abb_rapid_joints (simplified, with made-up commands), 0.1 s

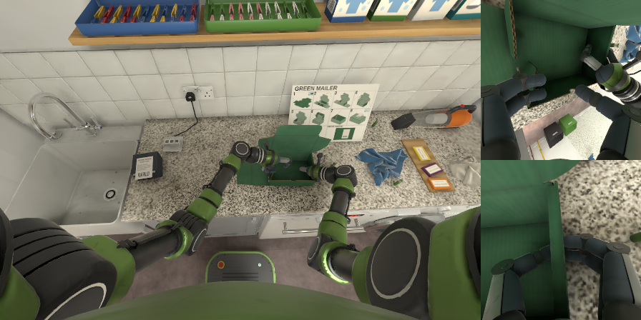R joints 29 4 77 53 -79 37, 565 -348 14, 62 -1 -79, -2 -100 0, 5, tips 0 -11 129, 12 11 130, -12 11 130. L joints -27 16 72 74 -63 91, 512 -181 103, 5 -57 -82, -5 -82 57, 40, tips 0 29 129, 12 -28 131, -12 -27 130. Torso joints 816. Base. Head 0 60. Camera 96 1 895, 50 0 -86, 0 -100 0
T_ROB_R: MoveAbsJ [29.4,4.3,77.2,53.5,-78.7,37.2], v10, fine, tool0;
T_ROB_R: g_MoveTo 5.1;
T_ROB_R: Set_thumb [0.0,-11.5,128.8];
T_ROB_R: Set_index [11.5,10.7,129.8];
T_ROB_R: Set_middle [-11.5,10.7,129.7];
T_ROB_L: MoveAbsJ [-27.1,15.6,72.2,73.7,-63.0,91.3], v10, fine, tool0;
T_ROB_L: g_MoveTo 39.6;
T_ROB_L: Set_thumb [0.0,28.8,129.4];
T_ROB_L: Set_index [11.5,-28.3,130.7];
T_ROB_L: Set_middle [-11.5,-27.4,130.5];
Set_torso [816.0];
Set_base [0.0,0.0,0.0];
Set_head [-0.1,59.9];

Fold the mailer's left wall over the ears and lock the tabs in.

T_ROB_R: MoveAbsJ [29.7,4.1,74.8,55.2,-76.5,33.5], v100, fine, tool0;
T_ROB_R: g_MoveTo 0.0;
T_ROB_R: Set_thumb [0.0,-7.0,126.0];
T_ROB_R: Set_index [11.5,8.6,128.4];
T_ROB_R: Set_middle [-11.5,7.6,128.5];
T_ROB_L: MoveAbsJ [-21.1,14.5,79.6,63.9,-72.3,100.2], v400, fine, tool0;
T_ROB_L: g_MoveTo 39.5;
T_ROB_L: Set_thumb [0.0,28.8,129.6];
T_ROB_L: Set_index [11.5,-27.9,131.2];
T_ROB_L: Set_middle [-11.5,-27.8,130.1];
Set_torso [814.9];
Set_base [0.0,-0.1,0.0];
